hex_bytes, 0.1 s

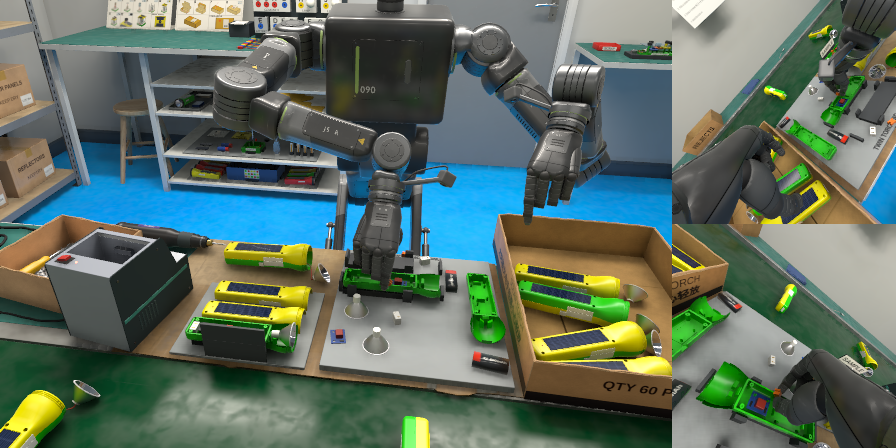R 91 523 713, 1 100 0, -24 0 -97, 0, tips 15 37 125, 16 58 125, 6 44 71, -10 41 63, -22 39 57. L 348 403 762, 0 100 0, 51 1 86, 39, tips 15 -10 124, 15 -83 125, 6 -44 74, -10 -40 66, -22 -39 60. Camera 1322, 0 50 87, 100 -1 0

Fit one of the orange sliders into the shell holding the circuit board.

800800800800800800FFF8008008008008008008008008008008008008008008007FC803801800800800993800800800800800800800800800800800800800800800
